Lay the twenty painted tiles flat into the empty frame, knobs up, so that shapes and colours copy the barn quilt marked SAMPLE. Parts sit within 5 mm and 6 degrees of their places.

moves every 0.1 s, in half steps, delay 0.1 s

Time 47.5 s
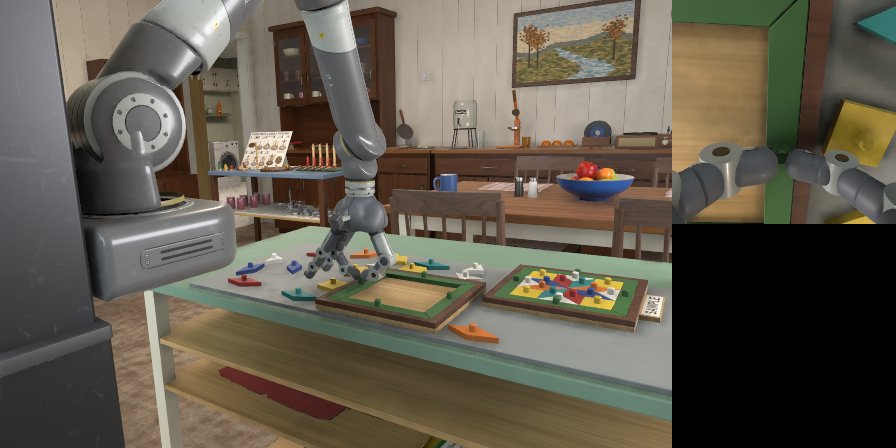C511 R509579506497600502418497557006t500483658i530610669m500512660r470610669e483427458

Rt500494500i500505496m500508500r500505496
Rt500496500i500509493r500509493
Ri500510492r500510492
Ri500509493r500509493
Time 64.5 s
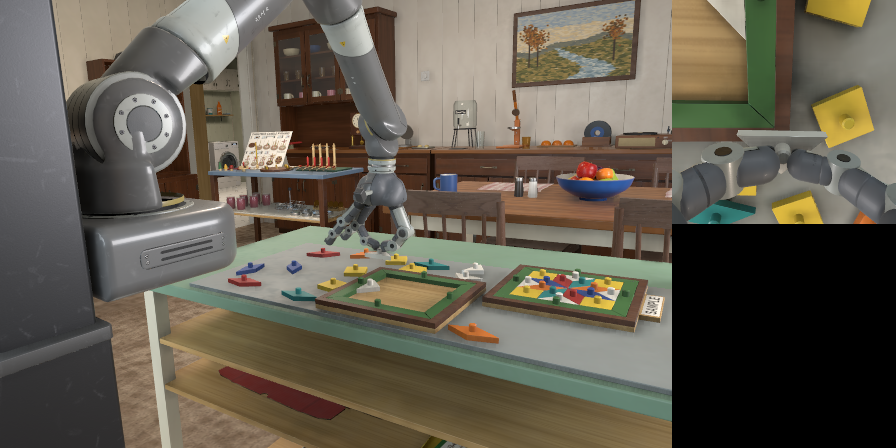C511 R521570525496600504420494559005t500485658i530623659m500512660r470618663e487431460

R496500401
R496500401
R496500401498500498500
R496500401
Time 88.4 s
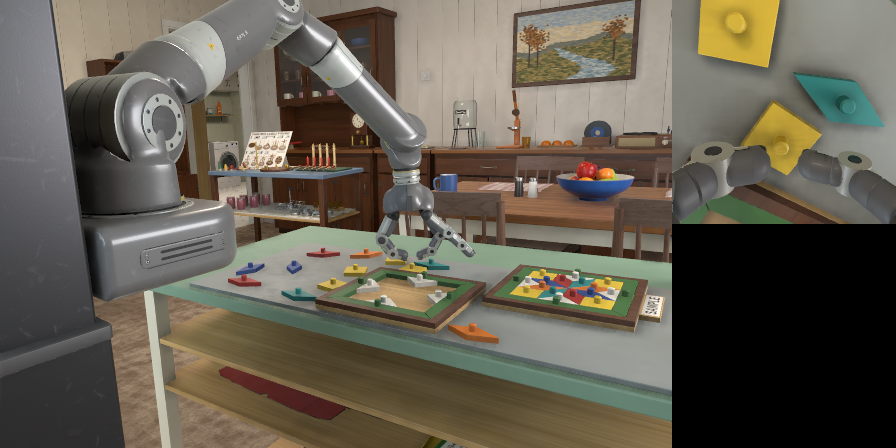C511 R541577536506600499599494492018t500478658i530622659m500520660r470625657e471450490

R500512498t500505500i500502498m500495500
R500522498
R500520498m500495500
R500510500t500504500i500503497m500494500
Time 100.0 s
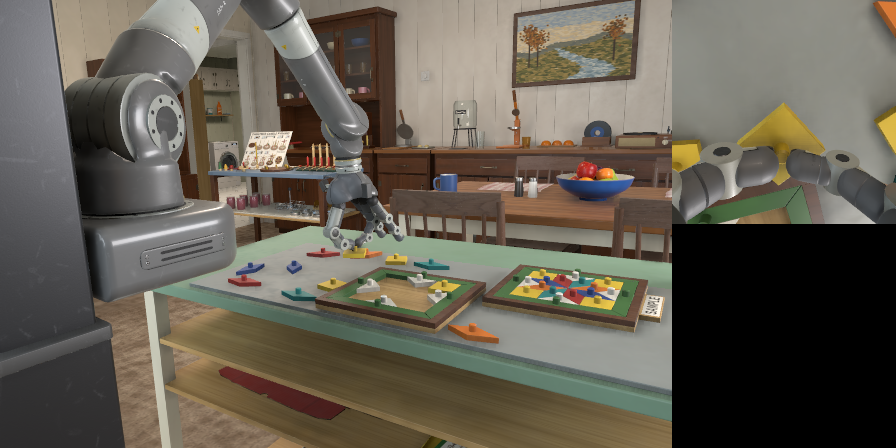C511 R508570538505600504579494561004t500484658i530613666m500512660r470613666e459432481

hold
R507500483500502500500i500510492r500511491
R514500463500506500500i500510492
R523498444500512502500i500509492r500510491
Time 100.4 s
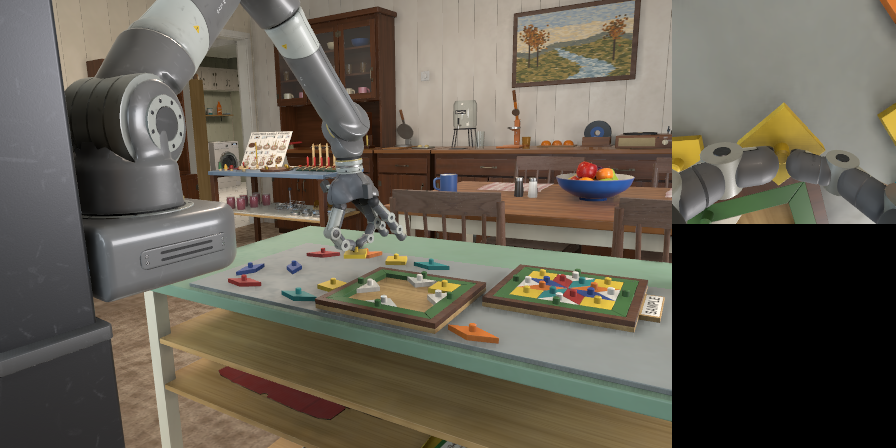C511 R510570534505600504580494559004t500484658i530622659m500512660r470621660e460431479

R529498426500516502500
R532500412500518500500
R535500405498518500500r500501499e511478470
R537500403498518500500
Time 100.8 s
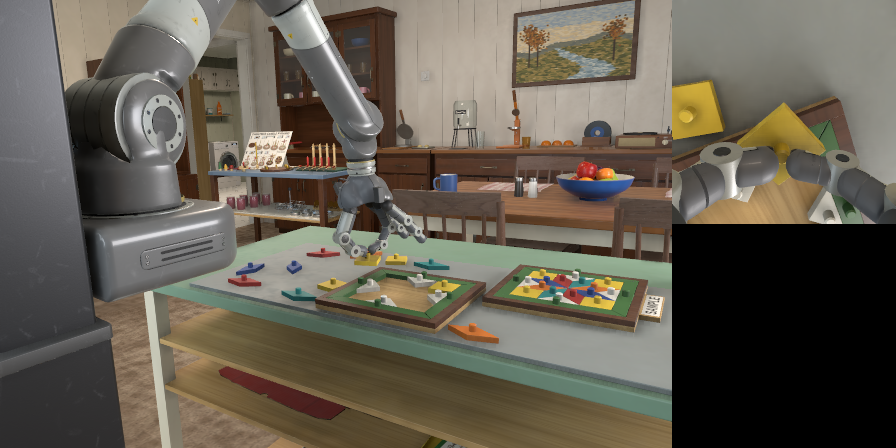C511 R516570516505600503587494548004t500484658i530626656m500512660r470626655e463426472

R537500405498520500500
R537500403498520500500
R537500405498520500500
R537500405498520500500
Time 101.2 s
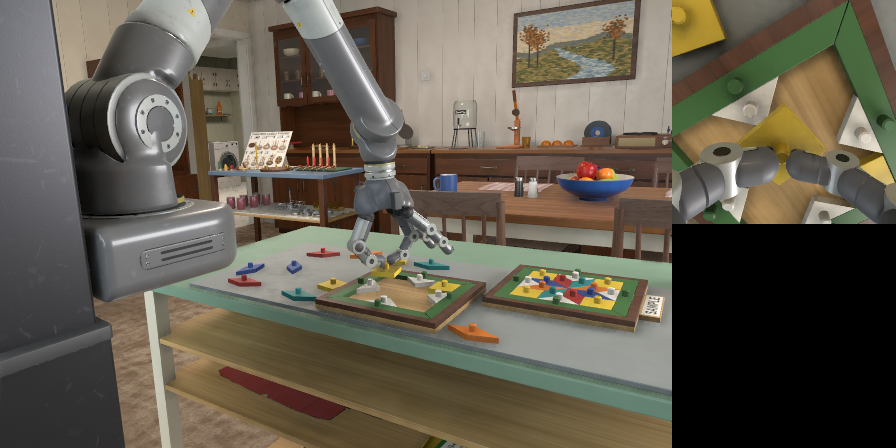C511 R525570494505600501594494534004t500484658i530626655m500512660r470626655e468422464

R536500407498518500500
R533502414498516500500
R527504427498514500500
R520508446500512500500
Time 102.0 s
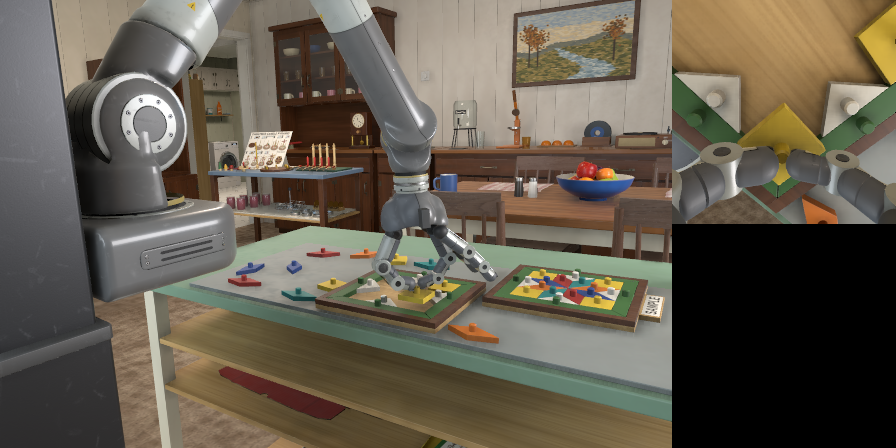C511 R533574470505600500598495519004t500484658i530626655m500512660r470626655e478422457

hold
hold
hold
R500502500
R498504500500500498500
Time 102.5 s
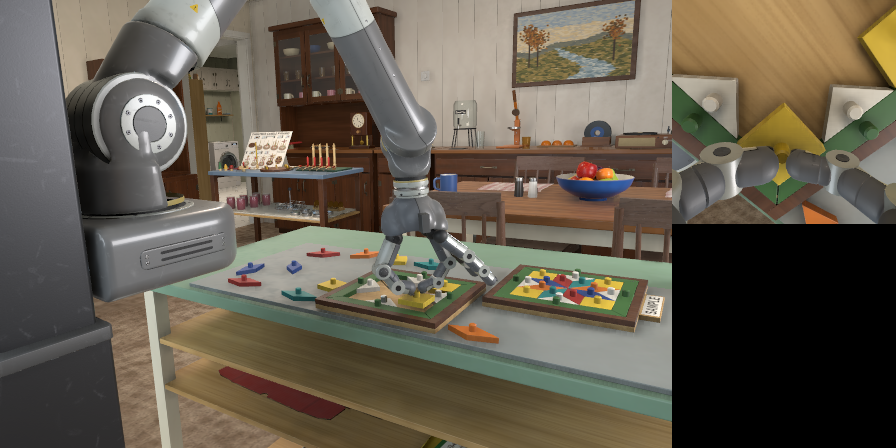C511 R533575470505600500598495519004t500484658i530626655m500512660r470626655e478423457

R498506500
R500510500
R502512498
R501510496
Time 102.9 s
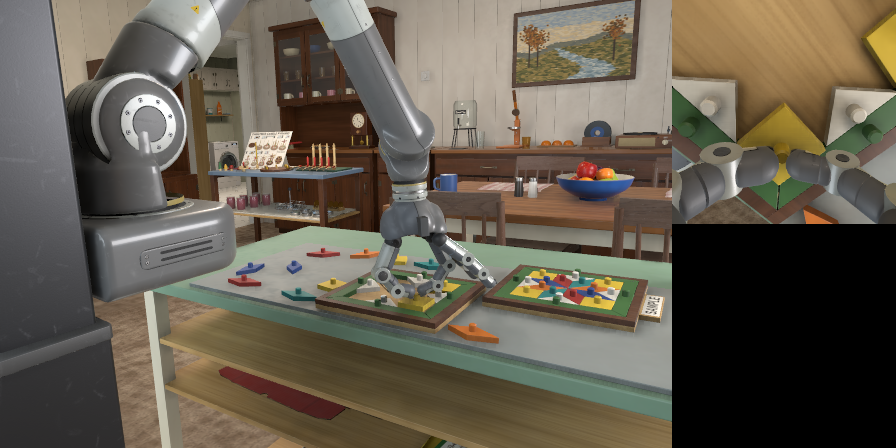C511 R533577470506600500598494519004t500484658i530626655m500512660r470626655e479424458

R499508496
R500506498
hold
hold
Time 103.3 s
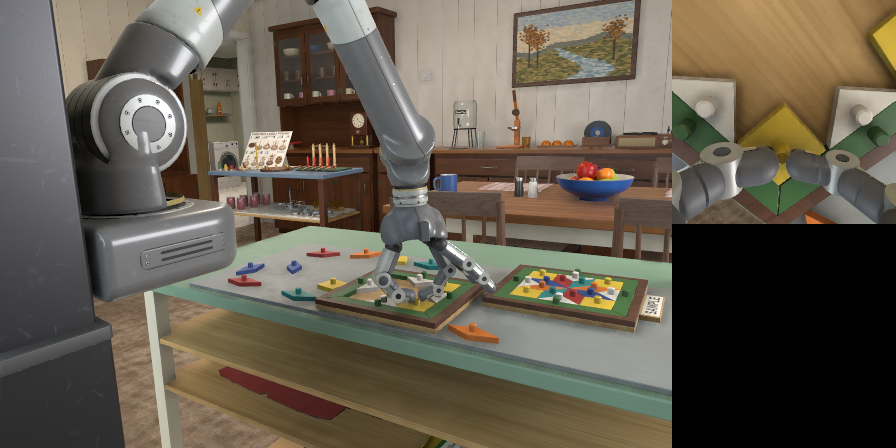C511 R533579470506600500598494519004t500484658i530626655m500512660r470626655e480425458

R500500498
hold
Rt500504498m500495497
R500500500t500501499m500498499
Rt500499500m500501500
Rt500497500m500502500
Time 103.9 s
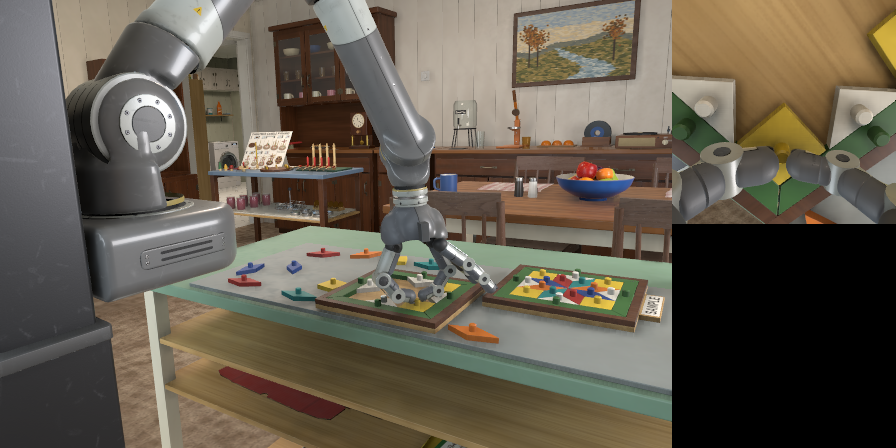C511 R533579470506600500598494519005t500484658i530626655m500512660r470626655e480425458

Rt500496500m500504500
Rt500495500i500500501m500507500
Rr500499501
Ri500499501
hold
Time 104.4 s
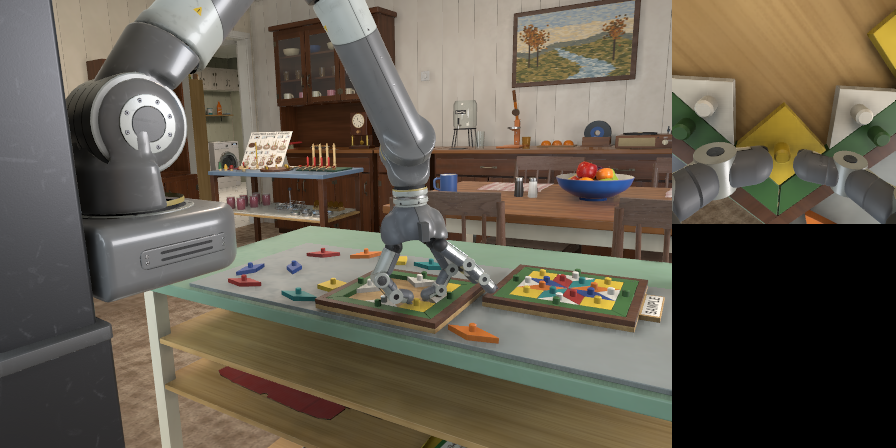C511 R533579470506600500598494519016t500479658i530626656m500519660r470625656e480425458

Ri500499501
Rr500500501
hold
R500496500
R500482500
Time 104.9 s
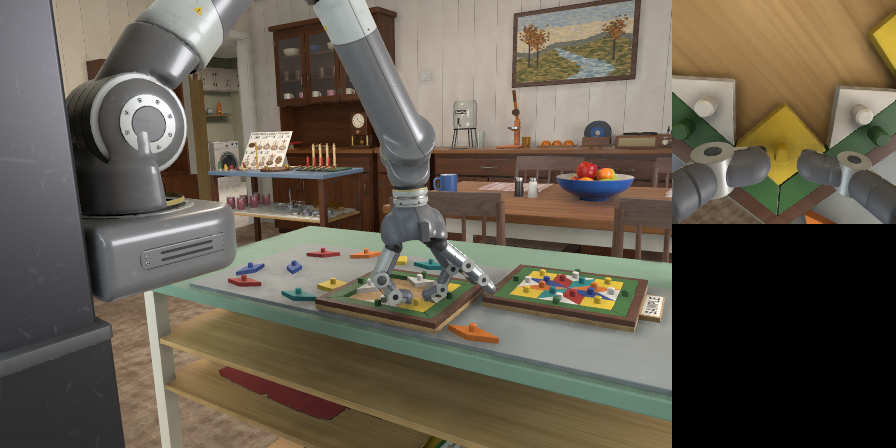C511 R533579470506600500598494519018t500478658i530625657m500519660r470625656e480424458

R498468500
R489464510500494500500
R479470522500486500500
R467484536500478500500
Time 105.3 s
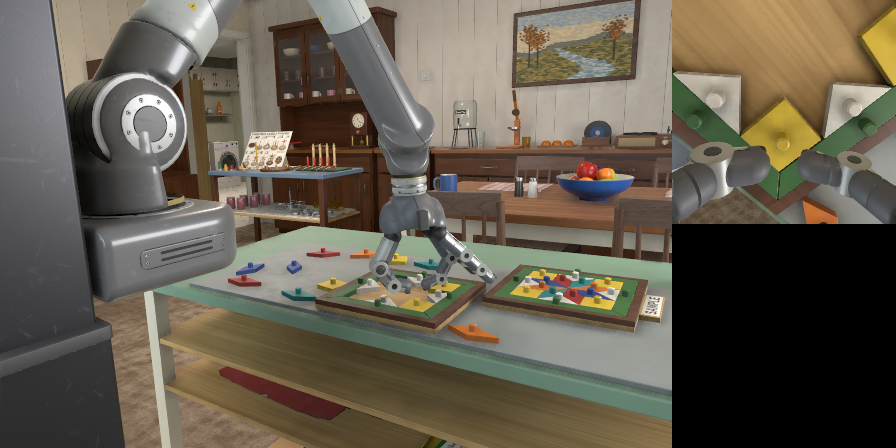C511 R532572471506600500597494522018t500478658i530625657m500519660r470625657e474420456

R457496548500472500500
R450500557500468500500
R447500561500466500500
R445500562500464502500
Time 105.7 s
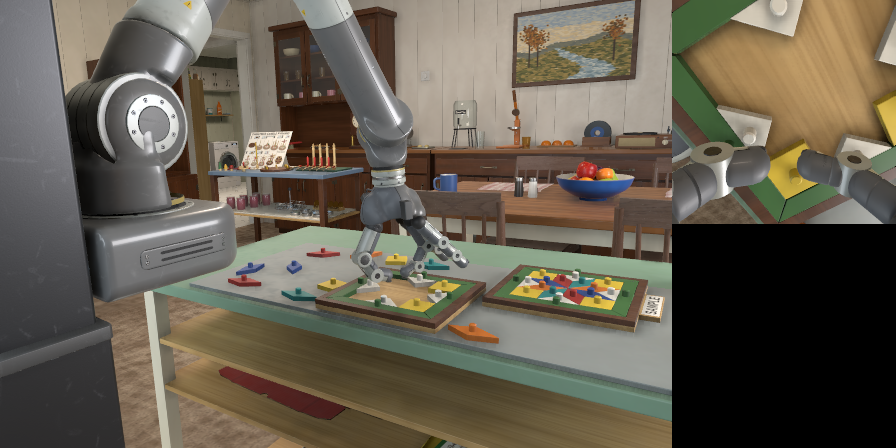C511 R522571483506600502590494543018t500478658i530625657m500519660r470625657e469419458

R445500560500464502500
R445500562502464500500
R445500562502464500500
R445504560500466502500
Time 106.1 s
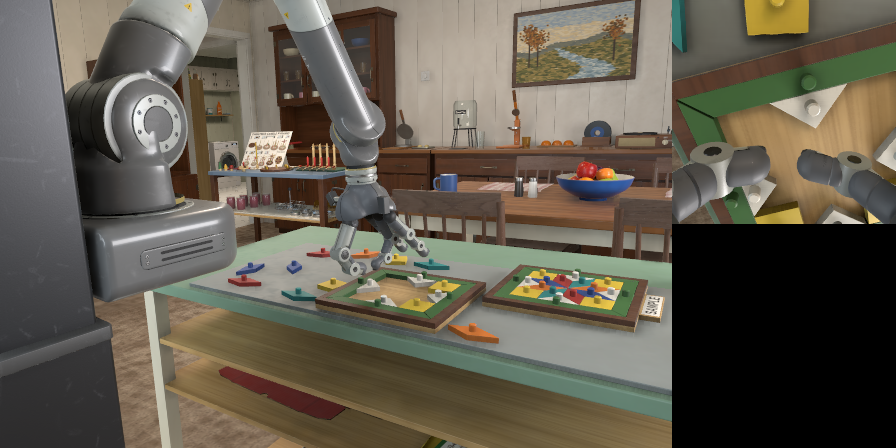C511 R510571496506600504574493567018t500478658i530625657m500519660r470625657e464418461

R447510559500466502500
R452518554502468502500
R459524547502474500500
R469524533502480500500
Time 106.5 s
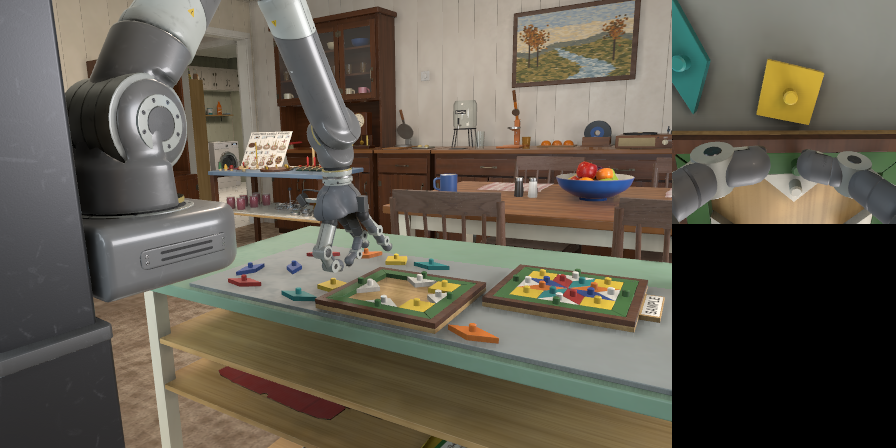C511 R499574509504600505555494583018t500478658i530625657m500519660r470625657e462421467

R480520524502488500500
R491512510500494502500
hold
hold
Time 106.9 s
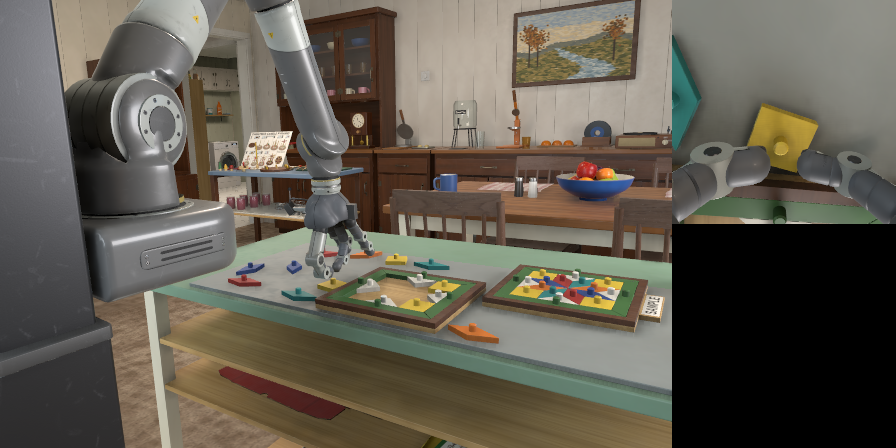C511 R495577513503600505548494587018t500478658i530625657m500519660r470625657e463423469

hold
R500512500t500505500m500495500
R500522498
R500520498t500505500m500495500
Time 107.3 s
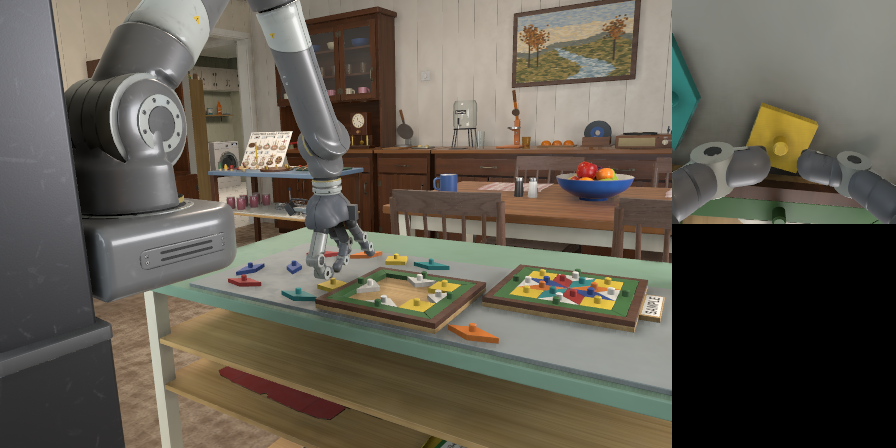C511 R495579513503600505548494587014t500480658i530625657m500517660r470625657e464425470

R500510500t500504500m500495500
Rt500503500m500495500
Rt500503500m500495500
Rt500500499m500499499
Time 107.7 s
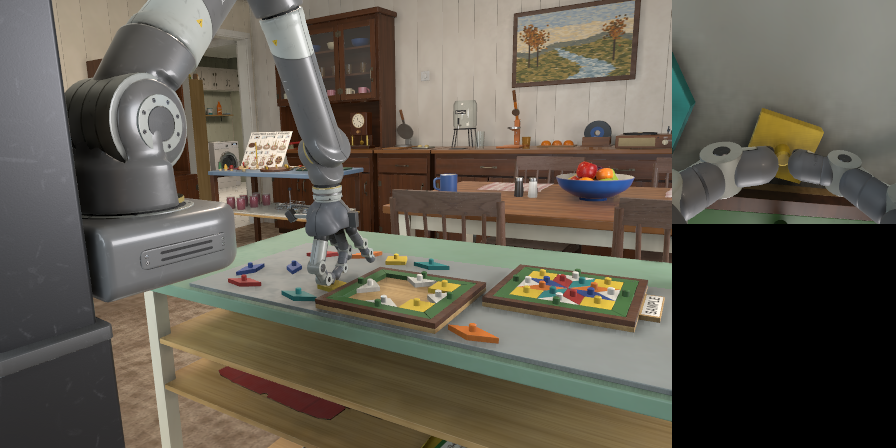C511 R495581513503600506548494587005t500484658i530625657m500512661r470625657e465425471

Rt500501498i500497502m500496497r500498502
R500494500t500502498i500494505r500495505
R500482500t500503499i500493506m500495498r500493506
R500466498i500492506m500495498r500493506
R500456498t500504498i500492506m500494497r500492506
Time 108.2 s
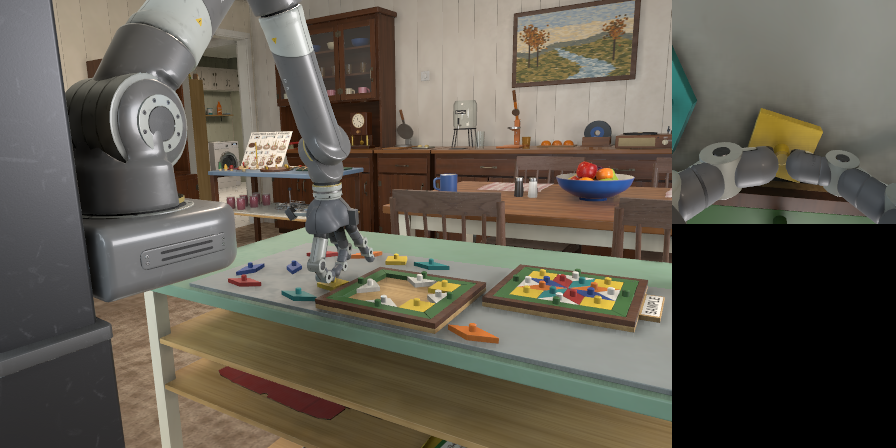C511 R495578513503600506548494587005t500484658i530619662m500512660r470620662e463423469

R500458500t500505498i500492506m500493497r500492506
R502466502t500505497i500492505m500492496
R502480500i500492505r500492505
Ri500492505r500493504
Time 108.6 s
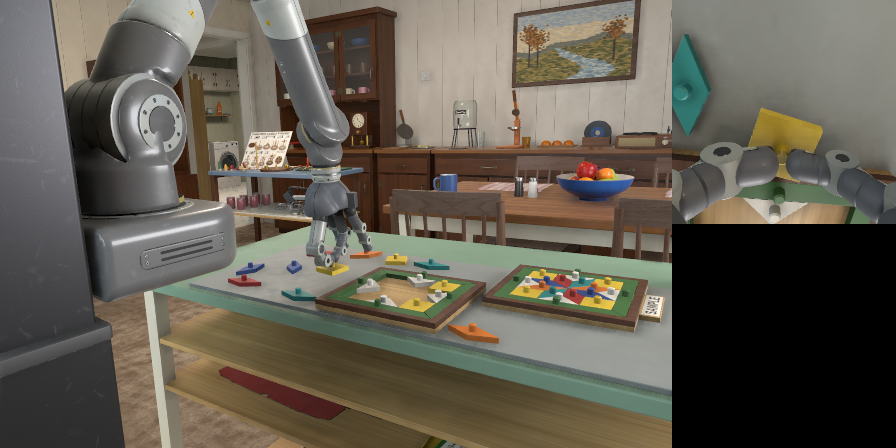C511 R495570513503600506548494587004t500484658i530609669m500511660r470611668e460419464

Ri500492505r500494504
Ri500492504r500493504
Ri500505497r500504497
Ri500506497
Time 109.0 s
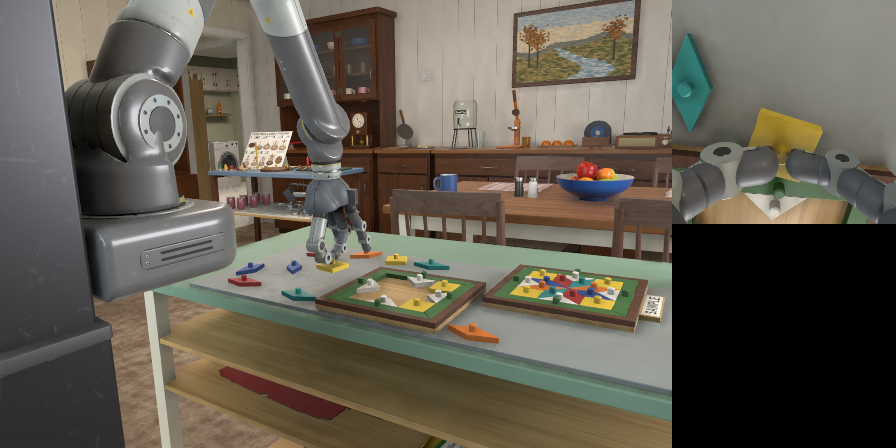C511 R495570513503600506548494587004t500484658i530599674m500511660r470603673e460419464

Ri500506497r500505497
Ri500505497r500505497
Ri500505496r500505496
Ri500505496r500505496
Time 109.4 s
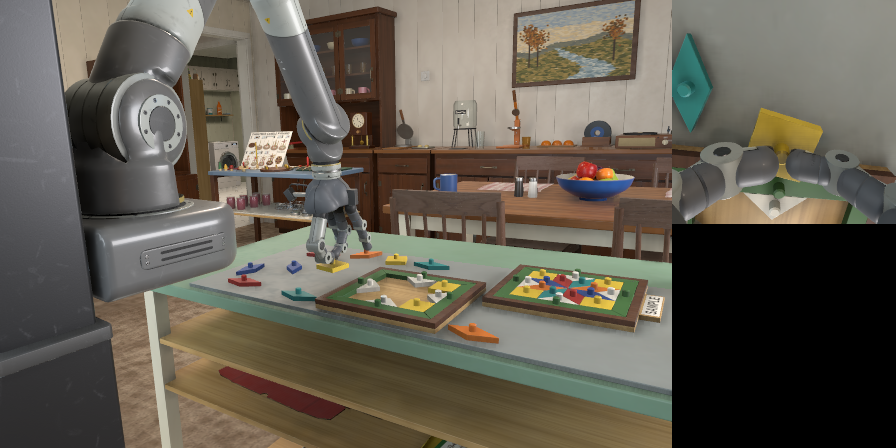C511 R495570513503600506548494587004t500484658i530608670m500511660r470610668e460419465

Ri500505496r500505496
Ri500505496r500505496
hold
hold
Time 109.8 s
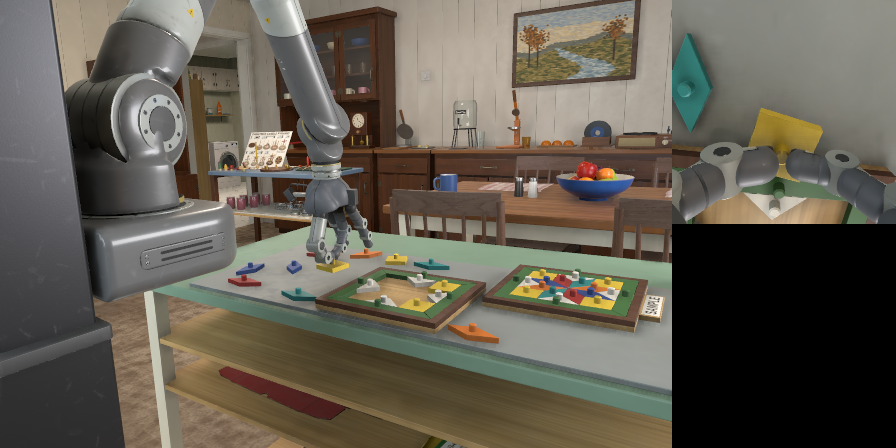C511 R495570513503600506548494587004t500484658i530614665m500511660r470616664e460419465

R520500501500498498500i500508494r500506495
R545500501500494498500e517508505
R573500498498488500500i500507495e537516504
R593500497498484500500i500505496r500503498e551522502
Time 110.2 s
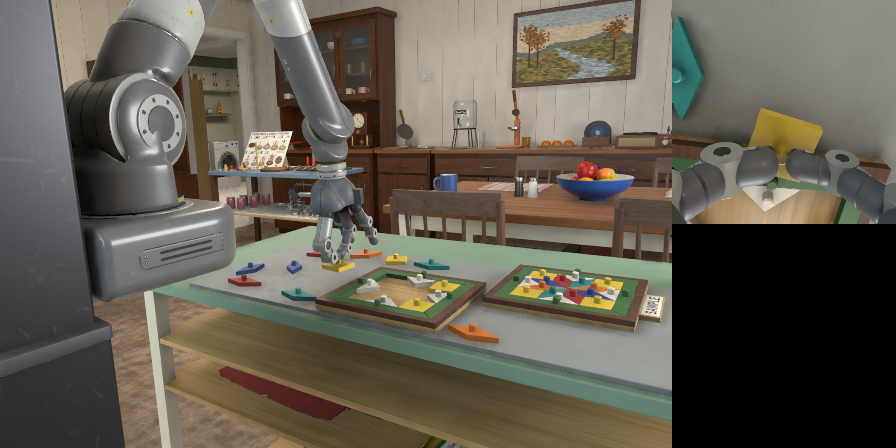C511 R502570513503600505545494589004t500484658i530621660m500511660r470621659e464421465

R597502498498484500500i500504496
R587504500498486500500
R567508499498490500500
R544512499500494500500
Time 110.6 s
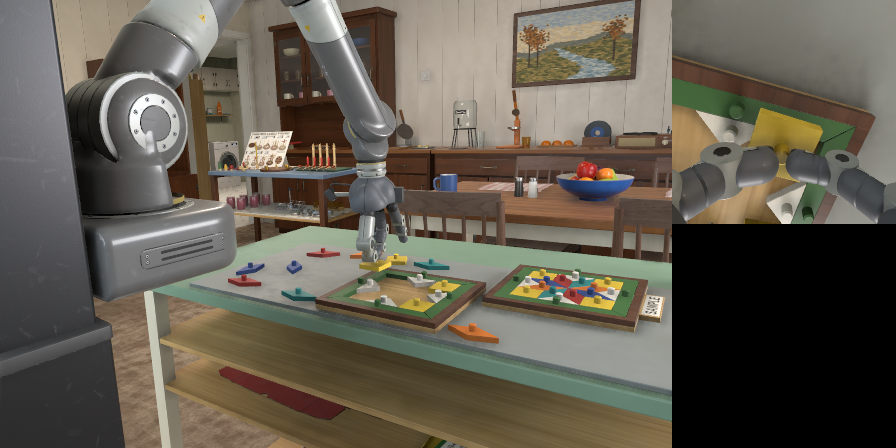C511 R522570513502600504534496594004t500484658i530625656m500511660r470624658e476427466

R520518499
R504522501
R500516500500500498500
R500506500
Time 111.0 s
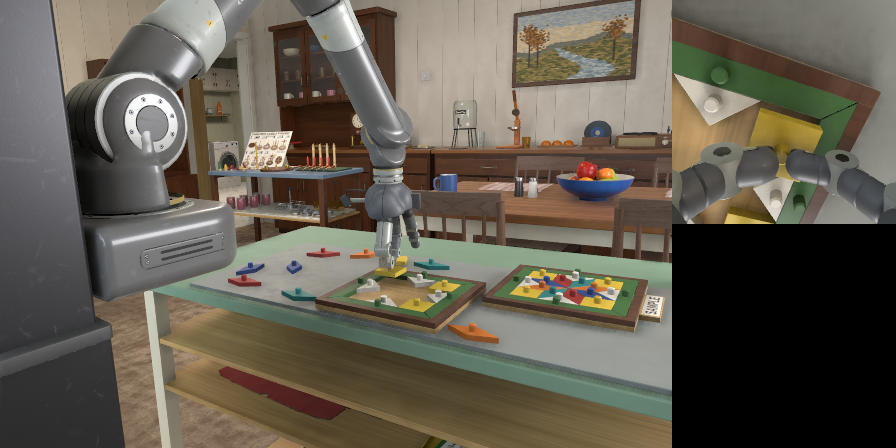C511 R526575512502600503533496594004t500484658i530626655m500511660r470623658e478430467

hold
hold
R500502498
R498504498
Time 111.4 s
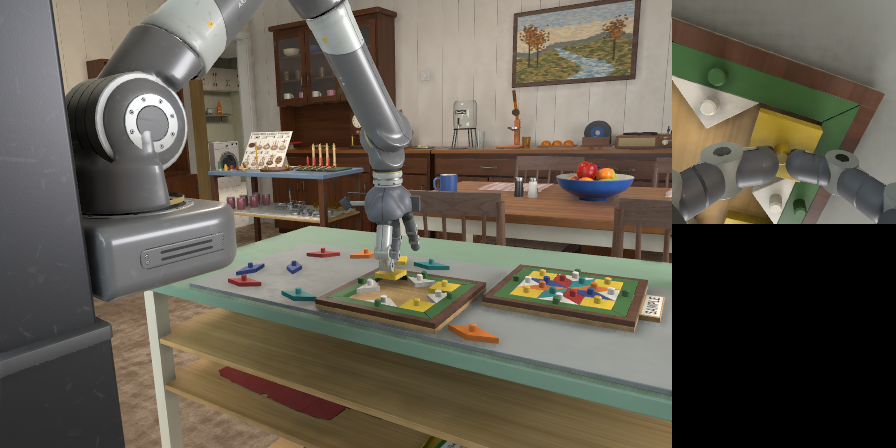C511 R526575512502600503533496594004t500484658i530626655m500511660r470623658e478430467

R498508498
R500510500
R500510502
R501510504
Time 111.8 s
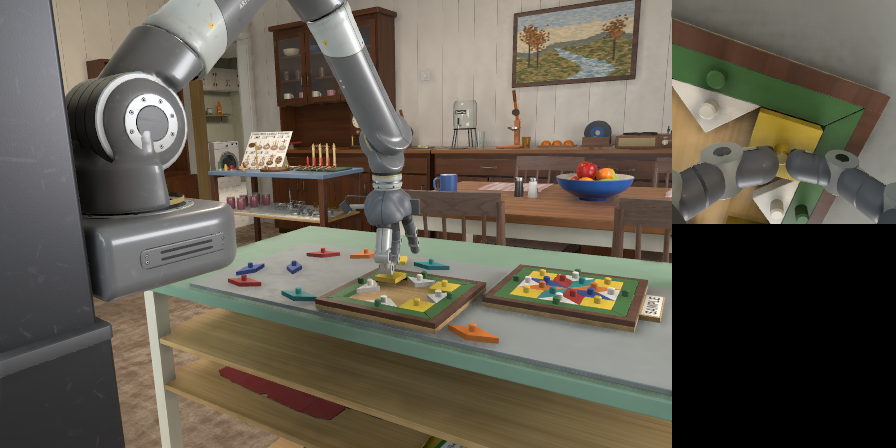C511 R526577512502600503533496594004t500484658i530626655m500511660r470623658e479431468

R501508504
R500506502
hold
hold
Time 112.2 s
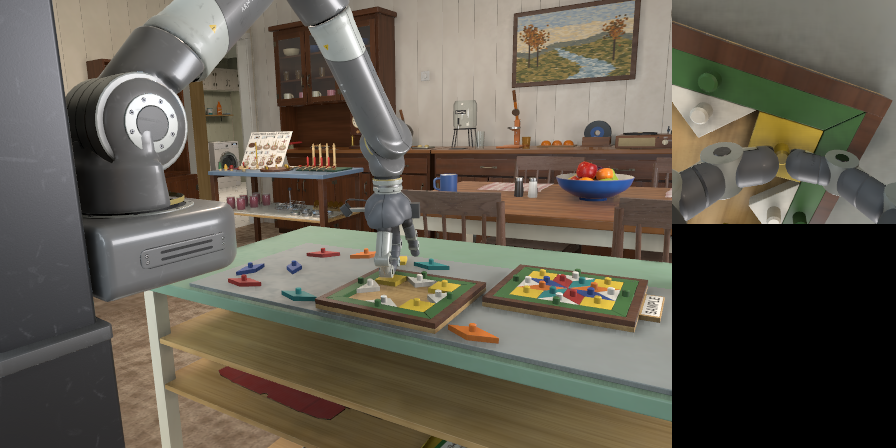C511 R526579513502600503533496594004t500484658i530626655m500511660r470623658e480432469

hold
Rt500502499i500500501m500496498r500501499
R500500500t500500501i500501500m500499500r500501500
Rt500498500i500499500m500502500r500499500
Rt500497500i500500499m500503500r500499501
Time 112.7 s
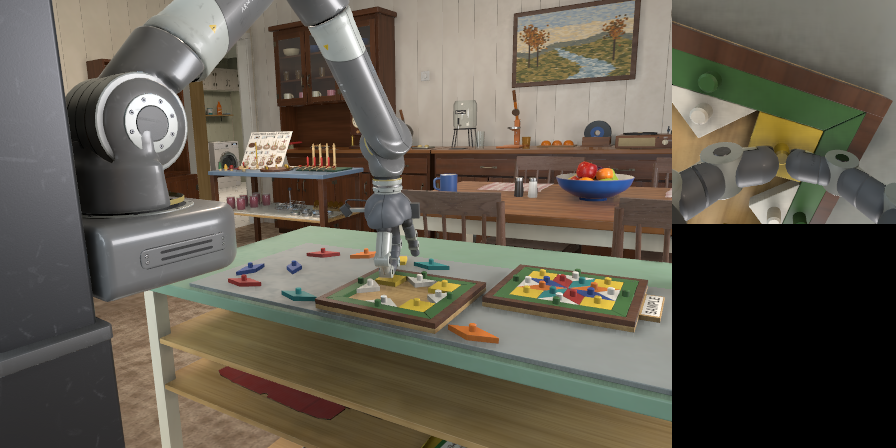C511 R526579513502600503533496594004t500484658i530627655m500511660r470624657e480432469

Rt500495500i500499500m500505500
Rt500495500i500500499m500507500r500501499
Rr500501499
Ri500502498
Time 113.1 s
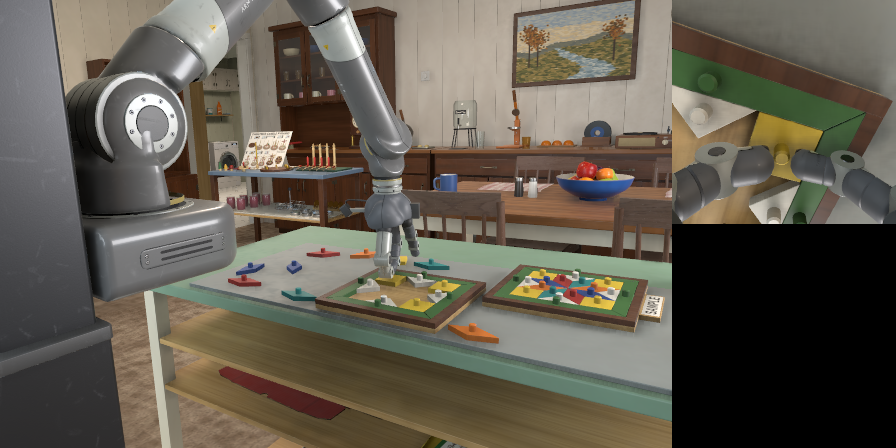C511 R526579513502600503533496594015t500479658i530620661m500517660r470623658e480432469

Ri500502498
hold
Ri500506495
hold
R500490500i500508493
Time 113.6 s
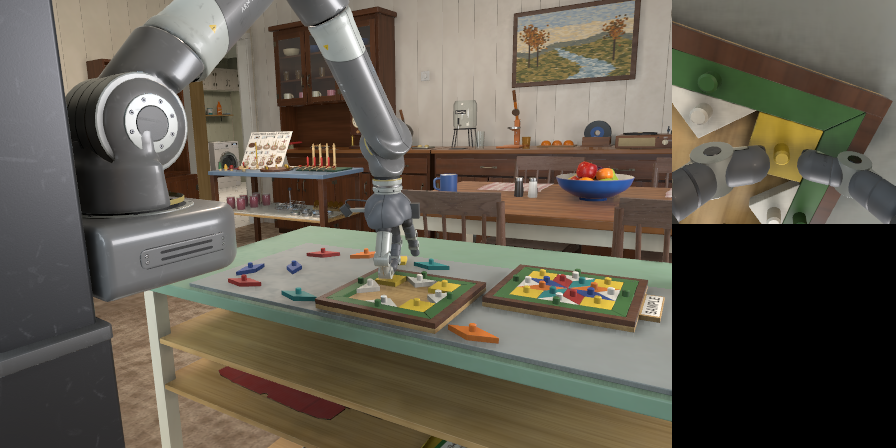C511 R526579513502600503533496594018t500478658i530623659m500520660r470624657e480432469

R500474500i500503497
R502464510500498500500
R504464524500494500500
R507476545500490500500
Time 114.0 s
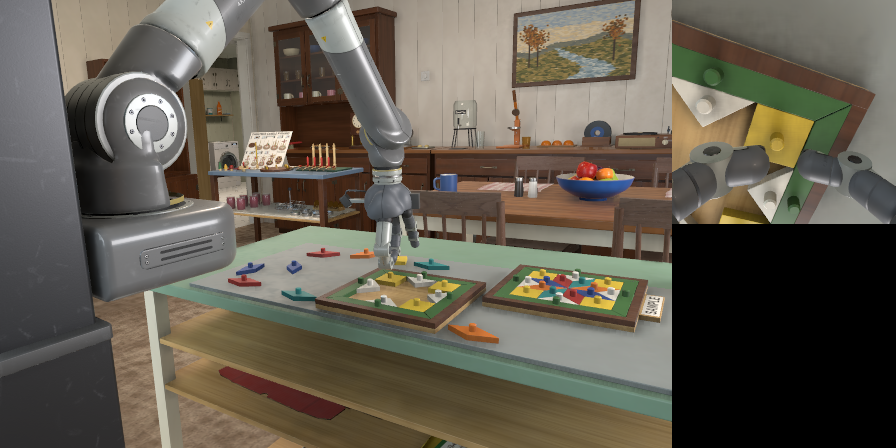C511 R526572515502600504531496595019t500478658i530624657m500520660r470624657e478429467

R511490567502486502500
R514498583502480502500
R517500590502478500500
R516502597502478500500
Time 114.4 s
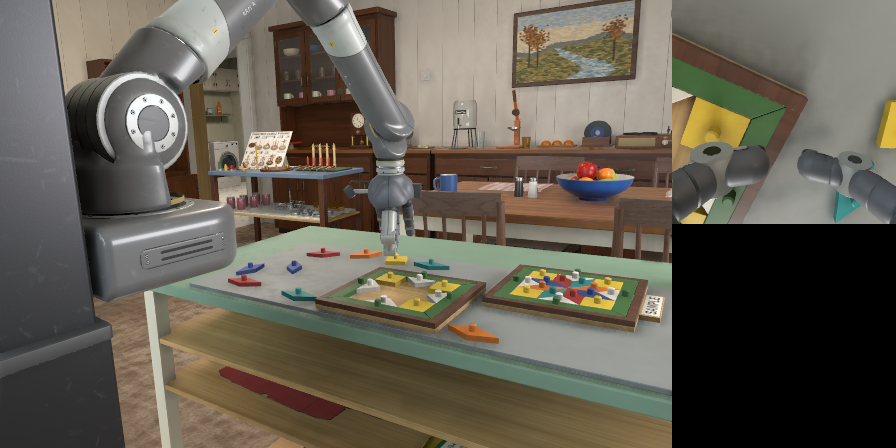C511 R529571533501600505517495598019t500478658i530625657m500520660r470624657e480436473

R518506596502480500500
R519514590502480500500
R513522581502482500500
R510526563504486499500
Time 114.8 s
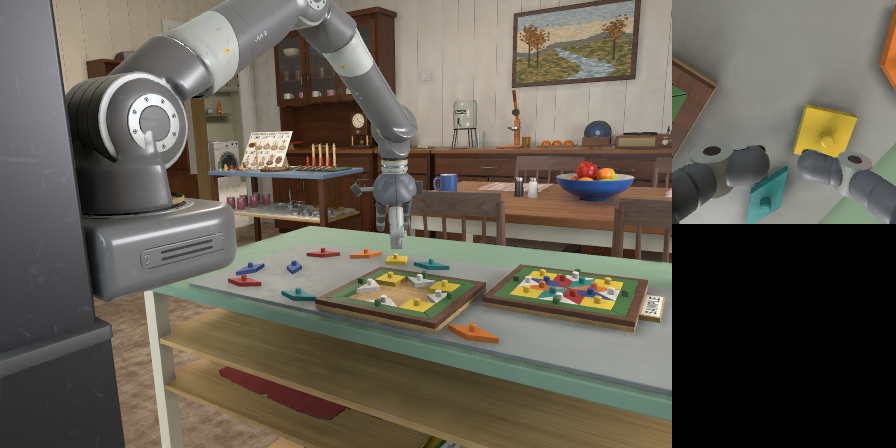C511 R533573553500600505502495600019t500478658i530625657m500520660r470624657e484451482

R509524543504490499500
R506516523502494500500
hold
R500500502
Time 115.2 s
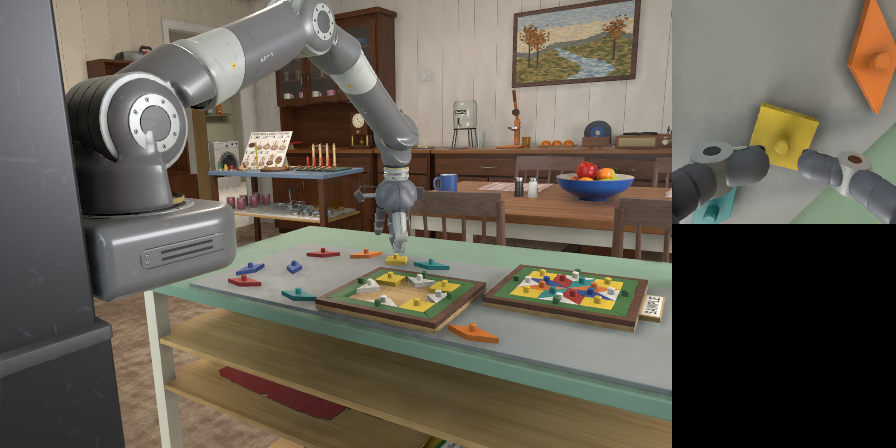C511 R534577559499600506497494600019t500478658i530625657m500520660r470624657e486458486

hold
hold
R500514498t500505500m500495500
R500524498
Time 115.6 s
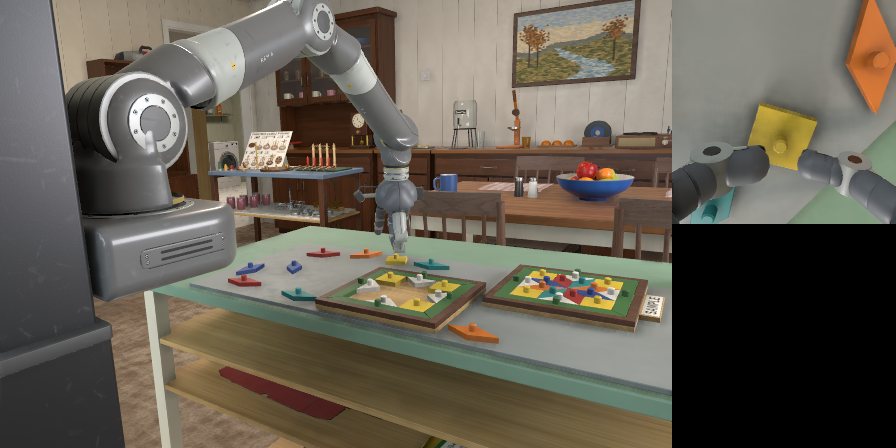C511 R534578559499600506497494600017t500478658i530625657m500519660r470624657e486458486

R500520500t500505500m500495500
R500510500t500504500m500495500
R500502500t500504500m500495500
Rt500504500m500495500
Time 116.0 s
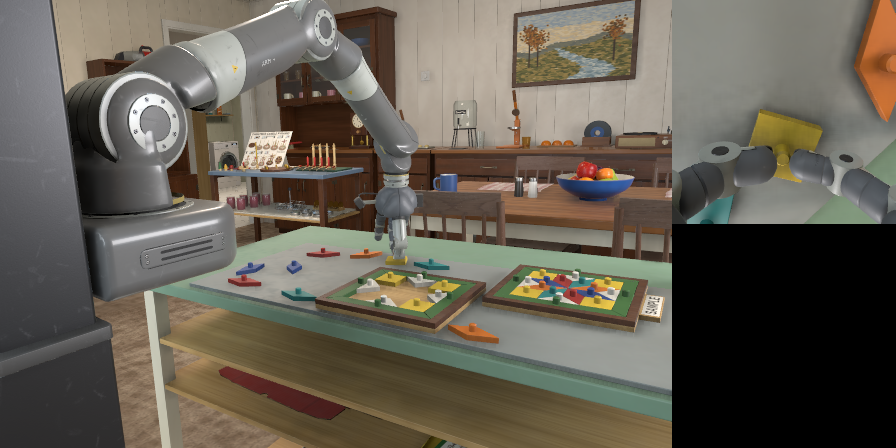C511 R534581559499600506497494600006t500484658i530625657m500513660r470624657e486460486

Rt500500499m500499499
R500500500500500498500t500501498i500498502m500497497r500498502
R500492500t500502498i500493506m500495497r500495504
R500482500t500503498r500494505
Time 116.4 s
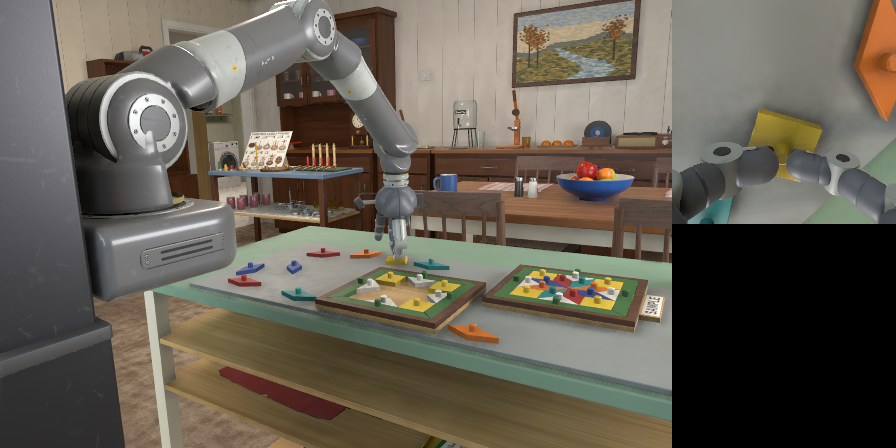C511 R534580559500600506497494600005t500484658i530623659m500512660r470622659e486459486

R500466498i500492506m500494498r500492506
R500456498t500504498i500492506m500494497r500492506
R500456500t500505497i500492506m500493496r500492506
R500466500i500492505m500492496r500492505
